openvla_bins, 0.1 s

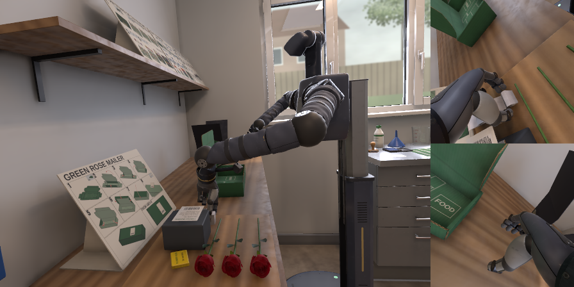R 169 76 1609, 0 99 14, -99 -2 14, 80, tips 15 -1 124, 21 94 125, 4 94 125, -12 94 122, -28 95 107. L -16 247 879, -8 99 -8, -13 -9 -99, 44, tips 15 -17 124, 23 -77 125, 6 -76 125, -10 -40 66, -21 -39 60. Base. Camera 393, -8 -99 -13

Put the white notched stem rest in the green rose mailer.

128 128 128 128 128 128 212 128 128 128 128 128 128 128 128 128 128 128 128 128 128 128 128 128 128 128 128 128 117 128 128 128 128 128 128 128 128 128 128 128 128 128 128 128 128 128 128
